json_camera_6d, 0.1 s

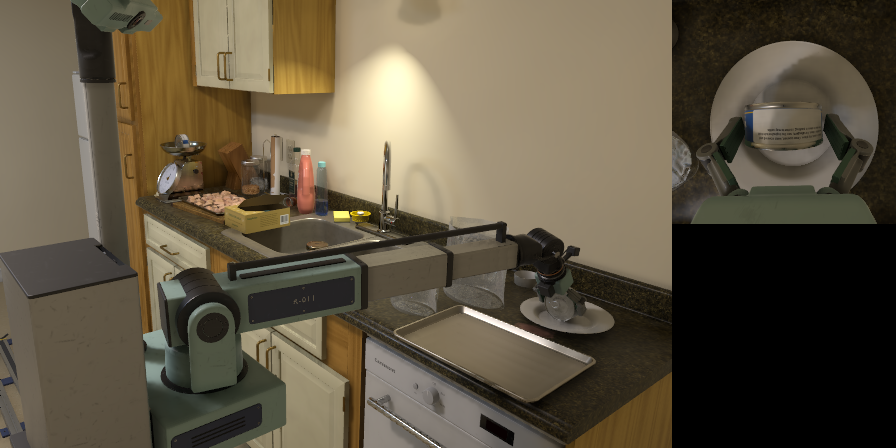R 590 213 1519, 42 71 57, 63 22 -75, 96. Base. Camera 1568, 1 -96 -28
{"arm": {"position": [0.590, 0.213, 1.519], "rotation": [0.653, -0.672, 0.349, 0.628, 0.224, -0.745], "gripper": 0.096}, "base": [0.000, 0.000, 0.000]}

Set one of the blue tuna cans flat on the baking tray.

{"arm": {"position": [0.591, 0.216, 1.520], "rotation": [0.654, -0.671, 0.349, 0.627, 0.223, -0.747], "gripper": 0.096}, "base": [0.000, 0.000, 0.000]}
